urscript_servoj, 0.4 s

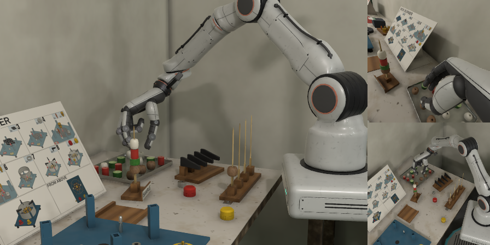R joints 42 44 82 -108 -72 117, 629 -274 107, -7 35 -93, 95 31 4, 29, tips 21 42 176, 34 92 178, 9 92 178, -14 57 94, -30 56 85. Torso joints 530. Base. Camera 278 1291 522, 13 -97 -21, -99 -13 0
servoj([0.7371, 0.7680, 1.4281, -1.8870, -1.2627, 2.0493])
rq_move(201)
set_thumb([0.021, 0.042, 0.176])
set_index([0.034, 0.092, 0.178])
set_middle([0.009, 0.092, 0.178])
set_ring([-0.014, 0.057, 0.094])
set_little([-0.030, 0.056, 0.085])
set_torso([0.530])
set_base([0.000, 0.000, 0.0000])

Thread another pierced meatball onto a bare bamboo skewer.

servoj([0.7194, 0.9496, 1.1848, -1.9475, -1.4854, 2.0500])
rq_move(202)
set_thumb([0.021, 0.041, 0.176])
set_ring([-0.014, 0.058, 0.093])
